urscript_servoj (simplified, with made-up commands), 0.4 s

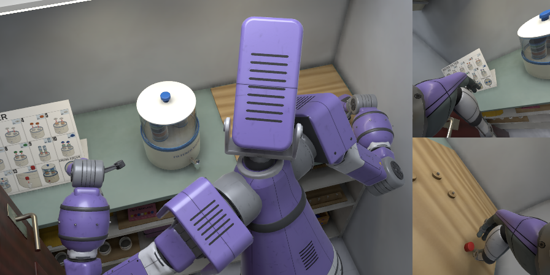R joints -23 30 56 98 49 -53 -26, 176 -643 62, -9 -25 -97, 94 -34 0, 28, tips 15 26 124, 23 68 125, 7 68 125, -10 40 66. L joints 42 55 -8 131 52 -96 33, 426 266 280, 0 1 -100, -100 10 0, 96, tips 15 13 123, 21 -106 124, 4 -106 125, -13 -107 122. Torso joints 496. Base. Camera -299 445 1307, 48 -40 -78, -67 -74 -3
right: servoj([-0.3991, 0.5205, 0.9819, 1.7038, 0.8624, -0.9305, -0.4554])
right: rq_move(182)
right: set_thumb([0.015, 0.026, 0.124])
right: set_index([0.023, 0.068, 0.125])
right: set_middle([0.007, 0.068, 0.125])
right: set_ring([-0.010, 0.040, 0.066])
left: servoj([0.7263, 0.9535, -0.1374, 2.2916, 0.9145, -1.6732, 0.5688])
left: rq_move(0)
left: set_thumb([0.015, 0.013, 0.123])
left: set_index([0.021, -0.106, 0.124])
left: set_middle([0.004, -0.106, 0.125])
left: set_ring([-0.013, -0.107, 0.122])
set_torso([0.496])
set_base([0.000, 0.000, 0.0000])

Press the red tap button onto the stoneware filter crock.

right: servoj([-0.3946, 0.5181, 0.9757, 1.7004, 0.8561, -0.9252, -0.4557])
right: set_index([0.024, 0.069, 0.125])
right: set_middle([0.007, 0.069, 0.125])
set_base([0.000, 0.000, 0.0003])
